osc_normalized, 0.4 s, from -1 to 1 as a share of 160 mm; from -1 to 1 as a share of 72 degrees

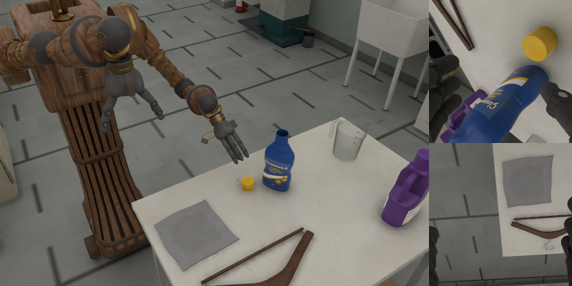R 675 27 494, 0 0 -100, 0 100 0, 126, tips 0 -75 145, 23 74 147, 0 74 147, -23 74 147. L 623 410 144, 73 15 -66, -67 35 -66, 82, tips 0 51 145, 23 -49 147, 0 -49 147, -23 -49 147. Camera 1461 -158 1049, -67 37 -64, 50 87 -2

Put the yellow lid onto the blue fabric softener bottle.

[0.000, 0.000, 0.000, 0.000, 0.000, 0.000, -1.00, 0.000, 0.000, 0.000, 0.000, 0.000, 0.000, 0.000, 0.000, 0.000, 0.000, 0.000, 0.000, 0.077, 0.059, -0.216, -0.155, 0.228, 0.187, -0.30, 0.000, 0.000, 0.000, 0.000, 0.000, 0.000, 0.000, 0.000, 0.000, 0.000, 0.000, 0.000]
